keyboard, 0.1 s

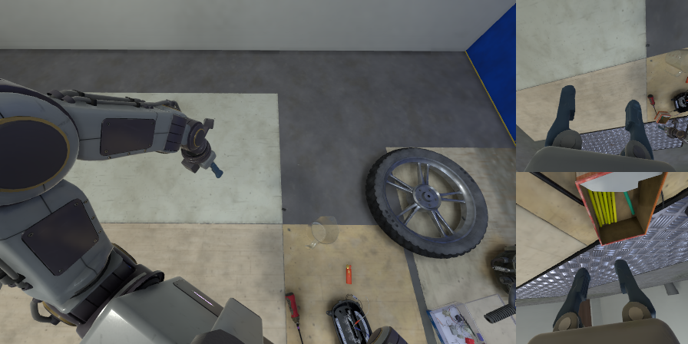R 194 909 -469, -22 81 -54, 92 0 -38, 36. L -149 524 221, 0 100 0, 86 0 -50, 72. Base. Camera 1027, 0 93 36, 100 0 0

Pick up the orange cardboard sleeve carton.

R> d3 f13 w3
